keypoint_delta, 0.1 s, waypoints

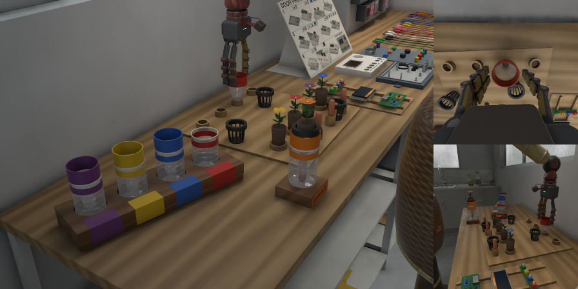R 52 507 1414, 0 100 0, 53 0 84, 82. Base. Camera 614, -1 47 88, 100 3 0

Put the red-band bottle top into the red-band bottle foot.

R500500500514500524484500477 B500501500
